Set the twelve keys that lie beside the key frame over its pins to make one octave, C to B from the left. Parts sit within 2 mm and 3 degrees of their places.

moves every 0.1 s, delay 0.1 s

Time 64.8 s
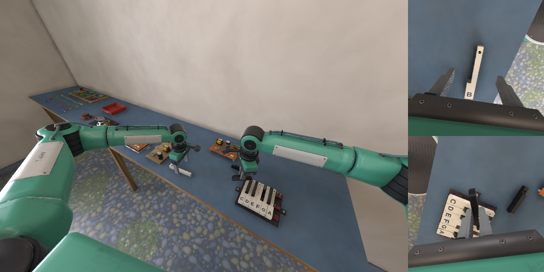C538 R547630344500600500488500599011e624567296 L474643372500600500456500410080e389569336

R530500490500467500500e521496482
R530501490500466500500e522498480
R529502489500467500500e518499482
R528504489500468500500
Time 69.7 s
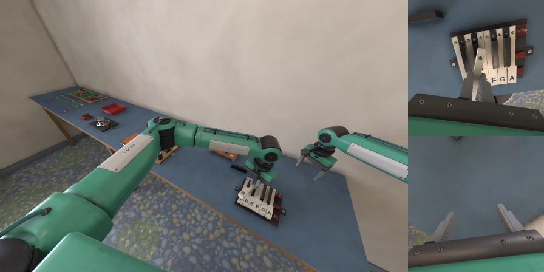C538 R626635354500600500460500592080e649567265 L559634336499600500565500424011e467572348

L546504480500482499500
L540508482500486499500e541505481
L532511485500490500500e533505482
L518512492501494499500
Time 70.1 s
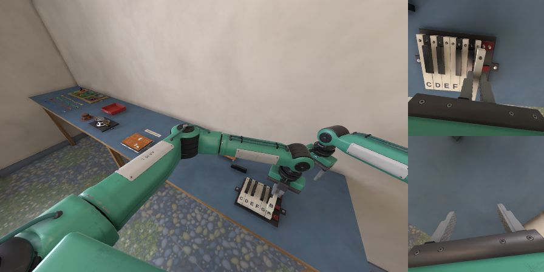C538 R626635354500600500460500591080e649567266 L580636327500600500583500444011e487574340

L506513497
L500508499
hold
hold
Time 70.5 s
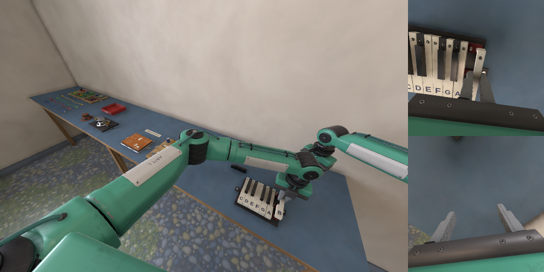C538 R625635354500600500460500591080e649567266 L585641325500600500586500448011e492577337

hold
hold
R498499500 L498498500
R497499500 L497498500
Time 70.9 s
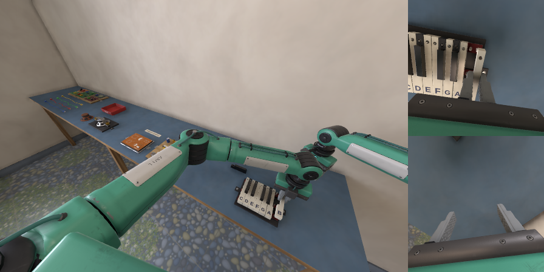C538 R625635354500600500460500591080e649567266 L585641325500600501585500448011e492577337

hold
hold
hold
L499503501
L498508502499500500500
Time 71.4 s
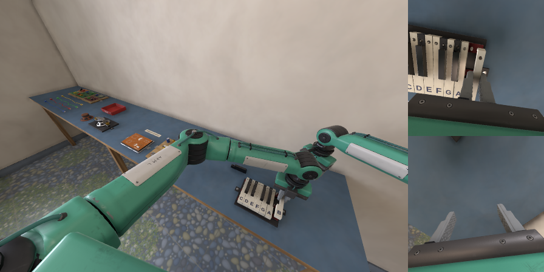C538 R625635354500600500460500591080e649567266 L585641325500600501585500448011e492577338

L498509501
L498507500
L499506499
L499507499
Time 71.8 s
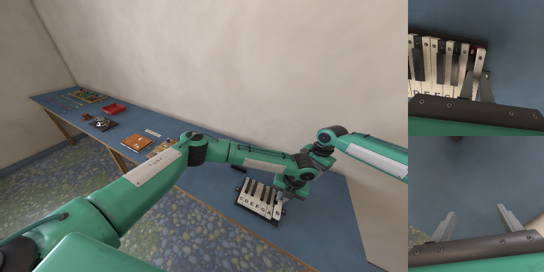C538 R625635354500600500460500591080e649567266 L584645326500600500585500448011e492579337

L498507499
L498507499
L498507500
L499506500
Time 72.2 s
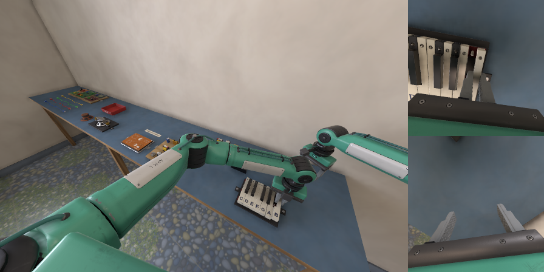C538 R625635354500600500460500591080e649567266 L584648326500600500585500448011e492581337

L499503499
hold
hold
L499499499500500500510
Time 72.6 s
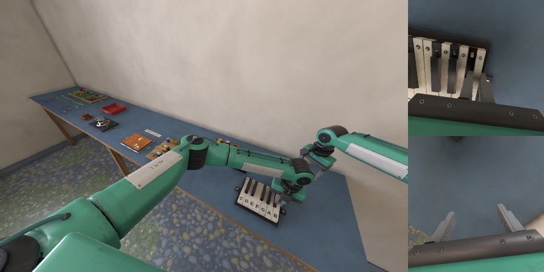C538 R625635354500600500460500591080e649567266 L584650326500600500585500448011e492582336

L499499499500500500505
L499498500
L499492500
L499484500
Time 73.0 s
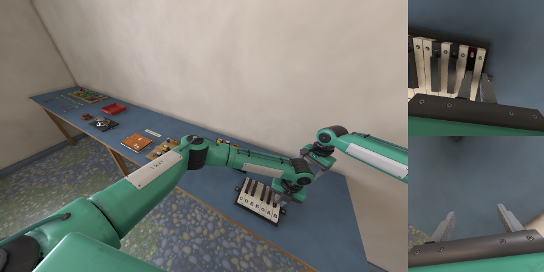C538 R625635354500600500460500591080e649567266 L584650326500600500585500448016e492582336

L498475500500499500500
L496468502500496500500e498482505
L490472513500486500500
L482482525500476501540
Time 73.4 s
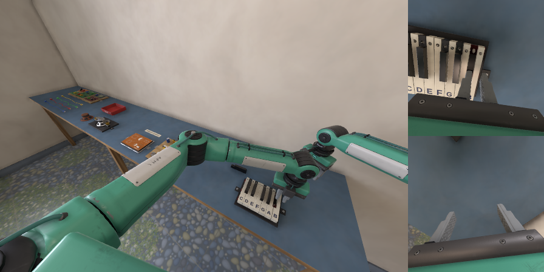C538 R625635354500600500460500591080e649567266 L584640327500600500587500450016e491577338

L478490530500470500540
L478494531500469500540
L477497530500469500530
L477498531501468500500e481499508
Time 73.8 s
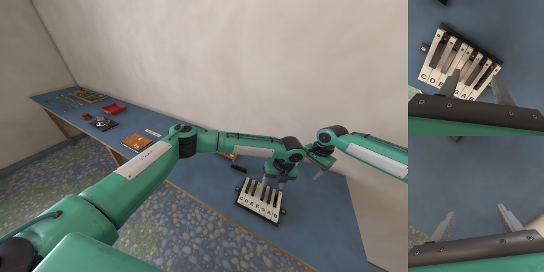C538 R625635354500600500460500591080e649567266 L576635339500600500599500490068e482575343

L478499530501469500500e482498507
L478499531500468500500e483500506
L478499531500469500500e484503505
R499498500 L478499531500469500500e484501505
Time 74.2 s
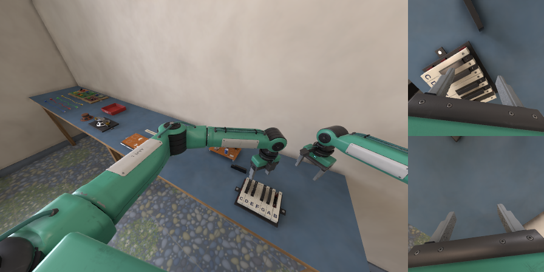C538 R625635354500600500460500591080e649567266 L566635353500600500593500538079e473575346

L478501530500469500500
L478501530500470500500
L479503528500476500500
L481506526501482500500
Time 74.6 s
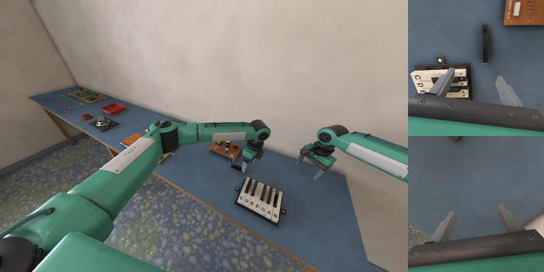C538 R625634354500600500460500591080e649566266 L557635367500600500565500576079e465575348

L487508517501491500500
L493509508
L497505502500500500500
L498501500
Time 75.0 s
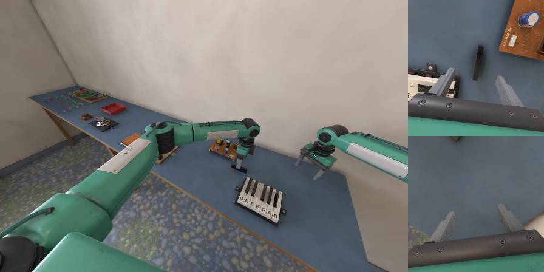C538 R625635354500600500460500591080e649567266 L552639375500600500552500586079e462577349

hold
hold
L500505500500500500460
L500512500500500500460
L499518500500500500460
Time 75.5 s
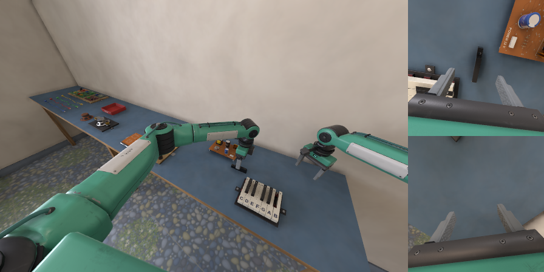C538 R625635354500600500460500591080e649567266 L552640375500600500552500586077e462578349

L499520500500501500474e506508497
L499518499
L499511499501500500494
L499506499
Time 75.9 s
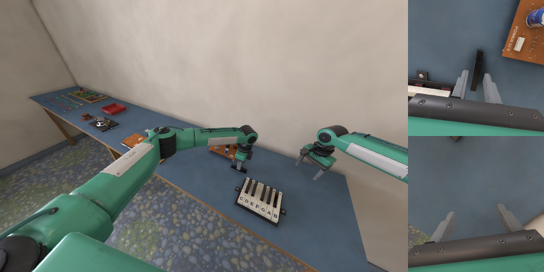C538 R625635354500600500460500591080e649567266 L552649376500600500552500585029e463582348

L499501500500500500477
hold
L499499499
hold
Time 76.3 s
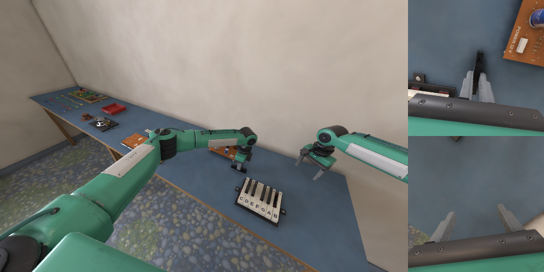C538 R625635354500600500460500591080e649567266 L552651376499600500552500585011e463583347

hold
L499498499
L499497499
L499491499
L499483499
L499472500
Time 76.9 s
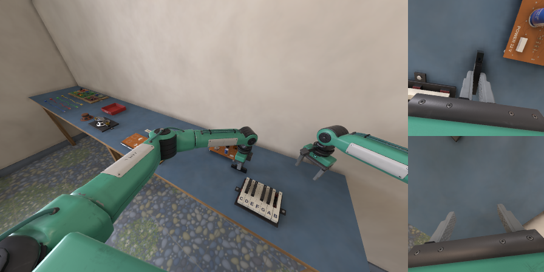C538 R625635354500600500460500591080e649567266 L552649375500600500552500585011e463582347

L500464498500501500500
L505464489500509500500
L512470479500518500500e508483500
L517480472500526500500
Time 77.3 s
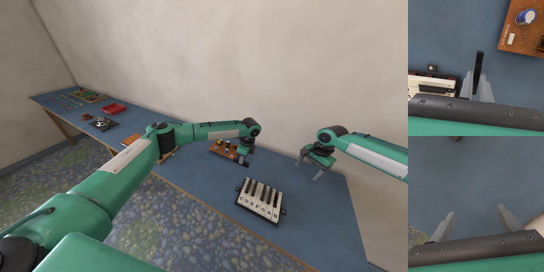C538 R625635354500600500460500591080e649567266 L553636374500600500557500582011e463576349

L519489469500530500500
L519494468499532500500
L520496468499533500500
L519498468500533499500e519498495
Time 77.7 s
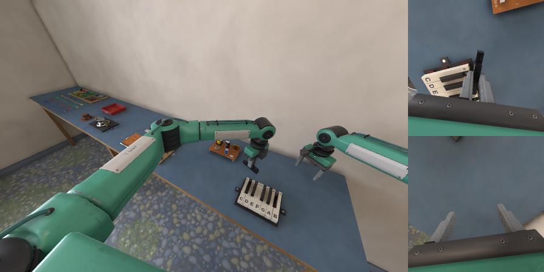C538 R625635354500600500460500591080e649567266 L561630361500600500587500550011e469573348

L519499467500533499500e521498494
L519499468500532500500e520498493
L520501468500532500500
L520502468500532500500
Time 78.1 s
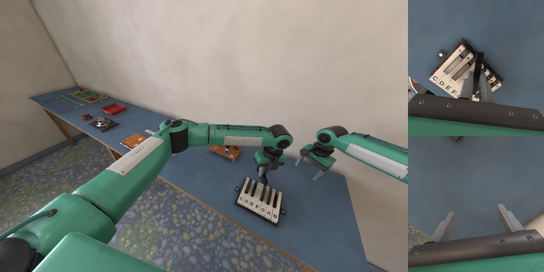C538 R625635354500600500460500591080e649567266 L570630347500600500600500502011e477572345

L520503468499532499500
L518508471499527499500
L515513475500520500500
L508514484500510500500
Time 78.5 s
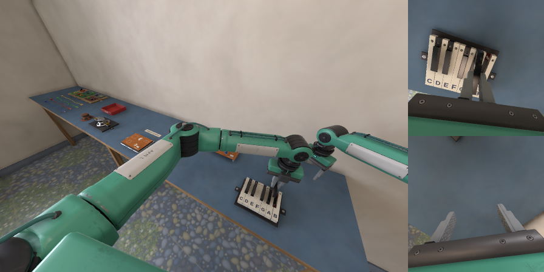C538 R625635355500600500460500591080e649567266 L580632333500600500590500457011e486573341

L502512493500503499500
L499507498
hold
hold
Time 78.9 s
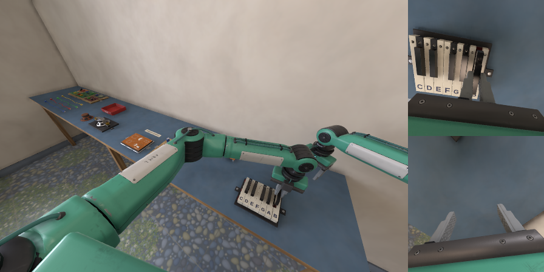C538 R625635355500600500460500591080e649567266 L582638329500600500586499448011e489576339

hold
L499503500501500500500
L499507501e505501498
L499508501
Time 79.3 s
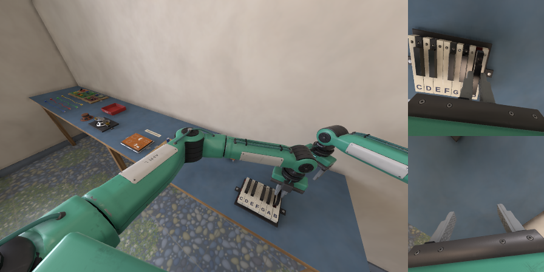C538 R625635355500600500460500591080e649567266 L582638329500600500586500448011e489577339

L499506500500501500500
L499507499
L499506499
L499506499
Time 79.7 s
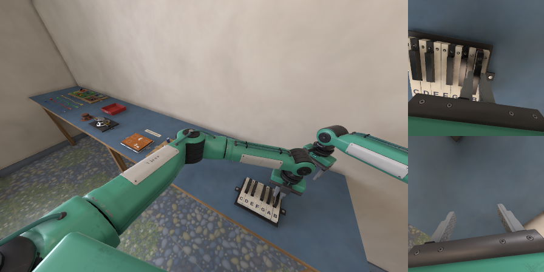C538 R625635355500600500460500591080e649567266 L582642330500600500585500447011e490578339

L498506499
L498507499
L499506499
L499503499
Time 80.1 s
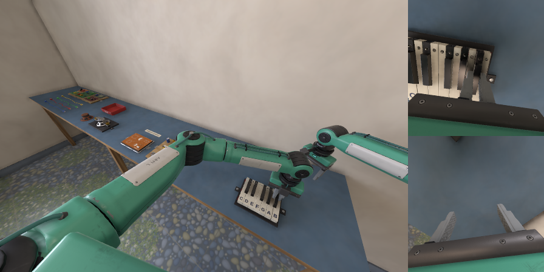C538 R625635355500600500460500591080e649567266 L582645329500600500585500448011e489580338

hold
hold
L499499500500500500510
L499499500500500500505
hold
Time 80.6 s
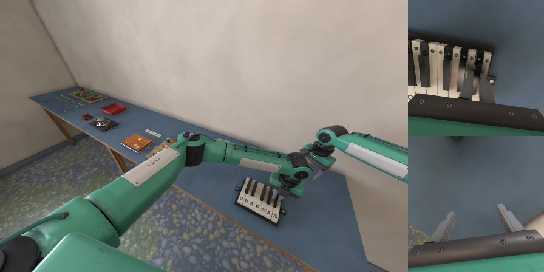C538 R625635355500600500460500591080e649567266 L582647330500600500585500448011e490580338

hold
hold
hold
hold
hold
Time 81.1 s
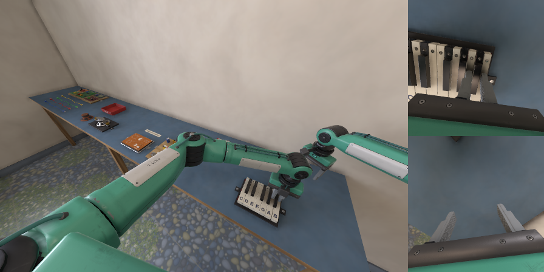C538 R625635355500600500460500591080e649567266 L582647330500600500585500448016e490580338

L499497499
L499491499
L499484499
L499473499
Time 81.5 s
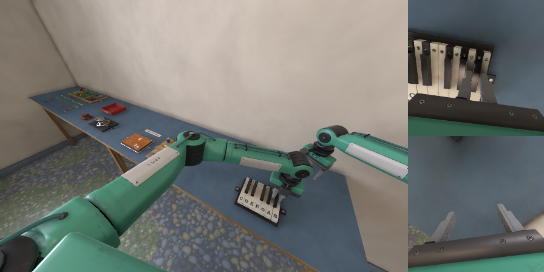C538 R625635355500600500460500591080e649567266 L582644329500600500585500448016e490580338

L499464500e501480503
L498460500e501477503
L499462499500500500540
L499471499500500500540
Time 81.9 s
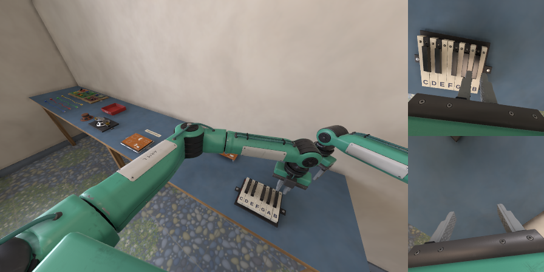C538 R625635355500600500460500591080e649567266 L582629329500600500585500448016e489572340

L499481499500500500540
L498491500500500500533
L499496500
hold
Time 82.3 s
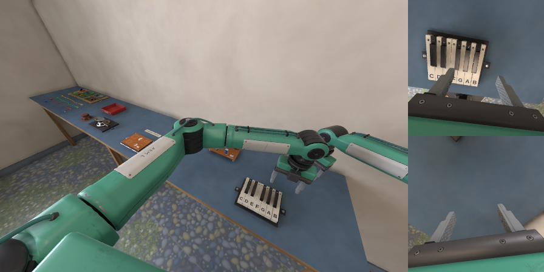C538 R625635355500600500460500591080e649567266 L582623330500600500585500448080e489568340

L499499499
hold
hold
hold
L498500499
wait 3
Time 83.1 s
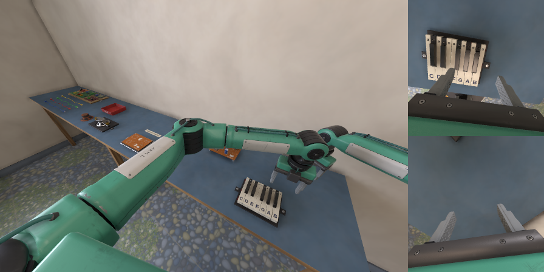C538 R625635355500600500460500591080e649567266 L582623329500600500585500448080e489568340

hold
hold
hold
hold
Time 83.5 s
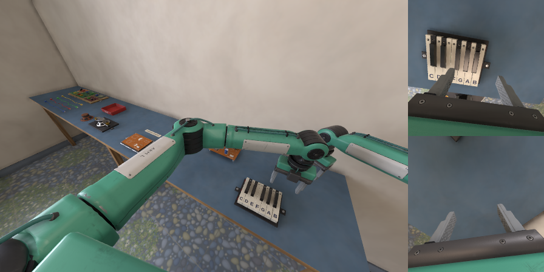C538 R625635355500600500460500591080e649567266 L582623329500600500585500448080e489568340

hold
hold
hold
hold
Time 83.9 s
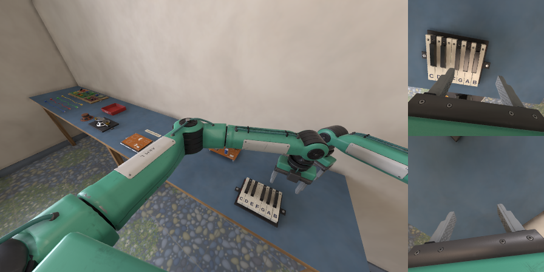C538 R625635355500600500460500591080e649567266 L582623329500600500585500448080e489568340

done
